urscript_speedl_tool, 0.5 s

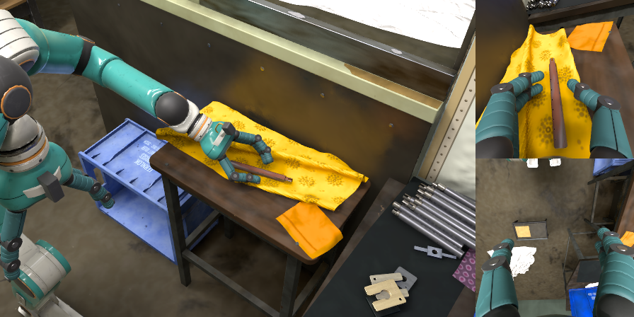R -238 522 359, 0 100 0, 61 0 80, 126, tips 0 -75 146, 12 74 147, -12 74 147. L 48 786 710, 82 50 -28, -46 27 -85, 37, tips 0 28 146, 12 -24 147, -12 -27 147. Camera 778, 0 73 68, 100 0 0

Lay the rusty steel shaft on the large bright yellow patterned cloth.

speedl(in_tool([0.000, 0.000, 0.000, 0.00, 0.00, 0.00]), a=5) # right
rq_move(0) # right
set_thumb([0.000, 0.000, 0.000]) # right
set_index([0.000, 0.000, 0.000]) # right
set_middle([0.000, 0.000, 0.000]) # right
speedl(in_tool([0.094, -0.046, -0.090, 0.00, 0.00, 0.00]), a=5) # left
rq_move(176) # left
set_thumb([0.000, -0.002, 0.000]) # left
set_index([0.000, 0.000, 0.000]) # left
set_middle([0.000, 0.003, -0.001]) # left
